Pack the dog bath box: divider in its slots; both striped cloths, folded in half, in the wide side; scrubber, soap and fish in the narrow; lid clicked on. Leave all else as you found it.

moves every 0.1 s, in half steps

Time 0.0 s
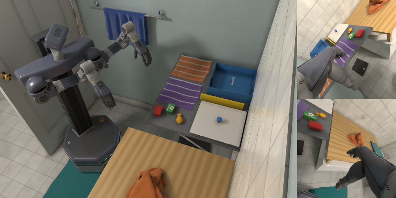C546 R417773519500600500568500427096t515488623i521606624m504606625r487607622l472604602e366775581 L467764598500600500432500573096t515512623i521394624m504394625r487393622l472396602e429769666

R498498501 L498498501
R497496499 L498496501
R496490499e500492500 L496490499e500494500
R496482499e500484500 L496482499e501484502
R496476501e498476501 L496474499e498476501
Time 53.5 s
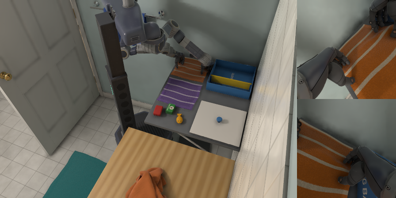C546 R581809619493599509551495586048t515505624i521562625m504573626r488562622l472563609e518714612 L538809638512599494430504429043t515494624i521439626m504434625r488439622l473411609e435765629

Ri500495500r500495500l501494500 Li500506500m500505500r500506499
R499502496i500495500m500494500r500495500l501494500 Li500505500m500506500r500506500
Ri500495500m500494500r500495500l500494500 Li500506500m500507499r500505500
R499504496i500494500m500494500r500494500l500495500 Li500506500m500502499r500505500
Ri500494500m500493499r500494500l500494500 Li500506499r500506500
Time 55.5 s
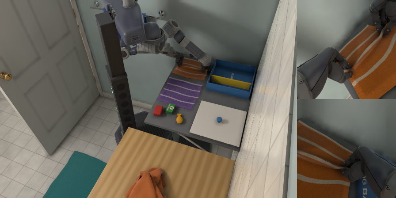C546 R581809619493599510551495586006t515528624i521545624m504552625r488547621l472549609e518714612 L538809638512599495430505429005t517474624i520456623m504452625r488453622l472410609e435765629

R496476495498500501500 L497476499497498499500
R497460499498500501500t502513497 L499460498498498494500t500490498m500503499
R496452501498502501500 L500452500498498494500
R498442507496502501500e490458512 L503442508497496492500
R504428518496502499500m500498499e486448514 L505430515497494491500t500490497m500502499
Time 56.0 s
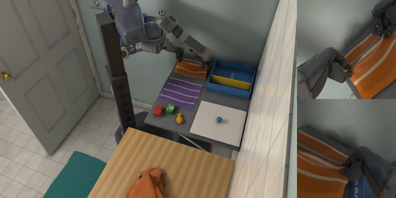C546 R581796620492599507552498585004t514529624i521546624m504549624r488547621l472549609e515707615 L539797639517598493432506427003t517473624i521456623m504454624r488453622l472410609e435765629

R509418524496502499500e484440514 L508420523496494489500
R508412529494502500500e477442513 L509414526493494488500e526514525
R510408528494504500500e476442509 L512410528493494486500e535512538
R512408528493504498500e479444506 L513408525495492485500e523506528
R523418505491504499500e496456499 L525418504494490483500m501502499e569512592
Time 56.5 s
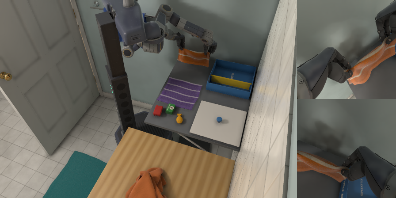C546 R584773628494600501555502584003t514529624i521546624m504549624r488547621l472549609e509691618 L543773646530595489439511422003t516473623i521456624m504454624r488453622l472410609e442767636

R537428480491504499500e517466494 L539428478493490481500t500490498e603508637
R551452452494504500500e540484486 L551450448493492481500e617492617
R556478431494502500500e555498482 L555480429495492485500e609478571
R555496416494502500500e562508478 L556496414495492485500e601474534
R554498415495502498500e566508472 L556498412495492485500m500503499
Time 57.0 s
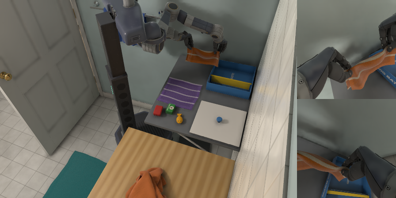C546 R598764611494600495557508582003t514529624i521546624m504549624r488547621l472549609e519687615 L558765629546588487447516417003t516472624i521455624m505454624r488453622l472410609e470765660

R552498415495504498500 L554498413493494486500
R553500417495504498500 L552500415493494486500
R554502419494502500500e566512459 L553502417495494485500
R554500419494502500500 L553502417495494487500
R554500419495504498500 L552500415493494488500
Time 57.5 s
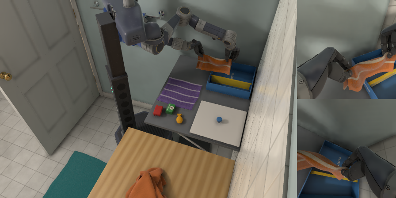C546 R612764591494599490559511580003t514529624i521546624m504549624r488547621l472549609e536690605 L573765609556581487454518413003t516472624i521455624m504454625r488453622l472410609e492757653

R553500417495504498500m500498499 L552500415493494486500e561462444
R554498419493502498500 L552500415495494485500
R554498419493502498500e555512440 L553500417495494485500
R551500422495504498500 L552502420495494487500
R549500425495504498500 L549502425495494487500
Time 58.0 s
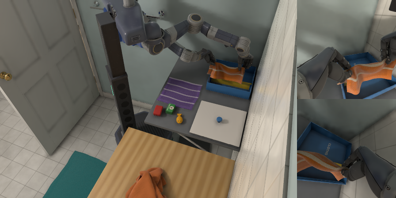C546 R629765567495599484562515577003t514529624i521546624m504549624r488547621l472549609e551694589 L590765584568572487463519409003t516472624i521455624m504454625r488453622l472410609e505746634

R540500439e536508440 L537500438496494489500
R526498459496502499500 L526498459497496492500
R512496481 L512500481497498497500i499506497
R501496496 L501500497497500499500
hold
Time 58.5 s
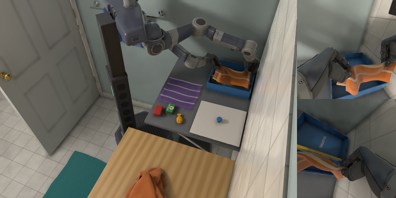C546 R635765558495598482563517576003t514529624i521546624m504549624r488547621l472549609e557695580 L596765575572568487466518408003t516472624i520454624m504454625r488453622l472410609e508739622

hold
L498498501
hold
hold
hold
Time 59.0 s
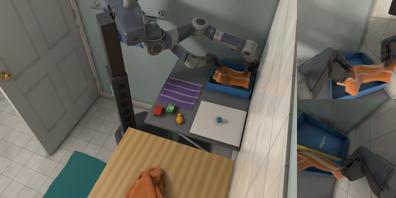C546 R635765558495598482563517576003t514529624i521546624m504549624r488547621l472549609e557695580 L596765575572568487466518408003t516472624i520454624m504454625r488453622l472410609e508739622

hold
hold
hold
hold
hold
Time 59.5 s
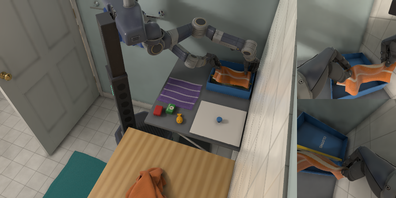C546 R635765558495598482563517576003t514529624i521546624m504549624r488547621l472549609e557695580 L596765575572568487466518408003t516472624i520454624m504454625r488453622l472410609e508739623

hold
hold
R498518505 L498518505
R500538511 L501538508
R504556518501498497500 L505556515502500499500
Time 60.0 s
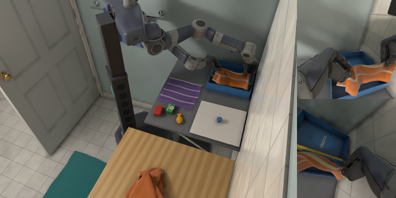C546 R635771560495598482563517576003t514529624i521546624m504549624r488547621l472549609e557698580 L596771576572568487466518408003t516472624i520454624m504454625r488453622l472410609e508740622

R508564527502498495500 L509564524506502500500
R510554535504500488500 L512552534515510507500
R510534541504500482500e489514517 L515532541522516513500
R512520547505502479500 L517520547525518516500
R514516550505502479500 L518516551526518518500
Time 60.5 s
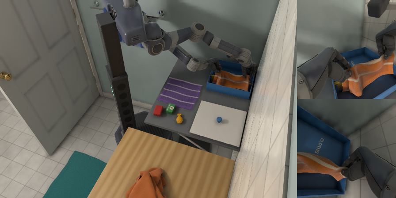C546 R640782570509599486565505576003t514529624i521546624m504549624r488547621l472549609e555704582 L601782587563577492453530417003t516472624i520454624m504454625r488453622l472410609e507743628

R514518550506502481500 L522514549526518518500
R515520548506502481500 L521516548528520518500e512494534
R516520550507502478500 L522518549527520516500
R516520550507502478500 L522518549527518516500
R514520550505500479500 L519520548528518518500
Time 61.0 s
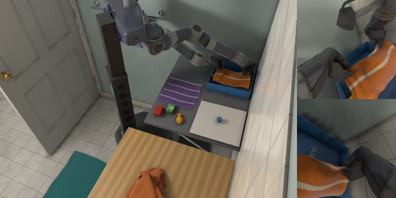C546 R646788584527596492565488575003t514530624i521546624m504549624r488547621l472549609e551709587 L607788600549587503434539436003t517472624i520454624m504455625r488453622l472410609e509742637

R512524547505500479500e492520503 L519520546525518516500
R512526540505502483500 L517524541519514512500
R510530535503502490500 L512530534513510508500
R509536531502500495500 L511538530
R508542527 L508544529503502501500
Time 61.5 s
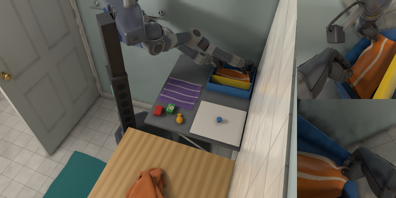C546 R649796593536593494564480574003t514530624i521546624m504549624r488547621l472549609e550715586 L611796610542590511425541448002t518472624i520454624m504455624r488453622l472410609e510742640

R506540523 L506540523
R504532518 L504532518
R500516511 L500518511
Ll499501500
Lt498494498i500505498m500501499l499501500
